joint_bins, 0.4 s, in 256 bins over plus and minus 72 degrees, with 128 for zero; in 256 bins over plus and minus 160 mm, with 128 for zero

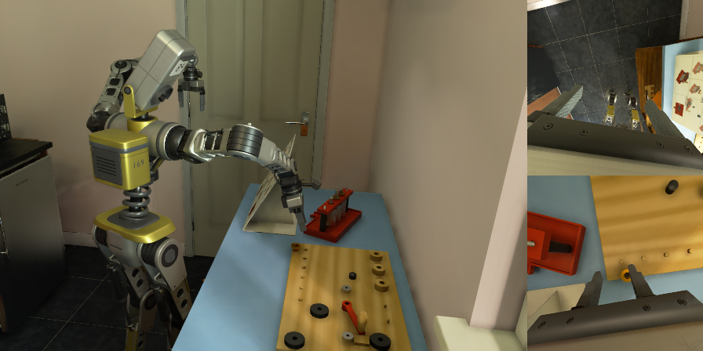R joints 52 121 -81 126 -110 55 81, 224 -539 962, 15 -28 -95, -89 -46 0, 46. L joints 129 28 -113 71 -57 98 -141, 497 180 1226, 0 0 -100, 0 -100 0, 110. Torso joints 465. Base. Camera -972 -1106 1626, 80 49 -35, 53 -85 3

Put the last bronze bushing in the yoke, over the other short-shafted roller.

129 126 110 130 111 119 141 107 128 128 128 128 128 128 128 255 129 128 128 128
